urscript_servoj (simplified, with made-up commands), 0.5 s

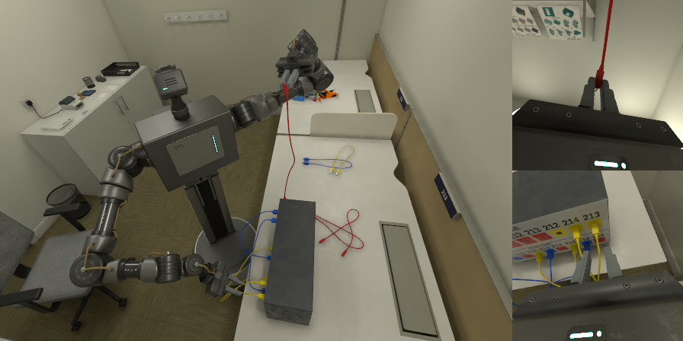R joints 63 39 -83 107 -34 -29 -96, 575 -98 186, 49 53 -69, 74 -68 0, 26. L joints 134 77 -62 125 -50 27 124, 373 269 795, 59 -80 -14, 81 57 15, 12. Torso joints 809. Base. Camera 925 -137 1127, -63 31 -71, 52 85 -9
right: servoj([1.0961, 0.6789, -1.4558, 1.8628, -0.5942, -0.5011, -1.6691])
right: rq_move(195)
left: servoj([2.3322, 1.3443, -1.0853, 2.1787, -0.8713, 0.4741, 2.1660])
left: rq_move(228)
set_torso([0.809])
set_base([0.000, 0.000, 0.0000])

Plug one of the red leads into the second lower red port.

right: servoj([1.1000, 0.6747, -1.4560, 1.8713, -0.6023, -0.5113, -1.6583])
left: servoj([2.2201, 1.1525, -1.1814, 2.0182, -0.6633, 0.5846, 2.1117])
left: rq_move(255)
set_base([0.000, 0.000, 0.0005])
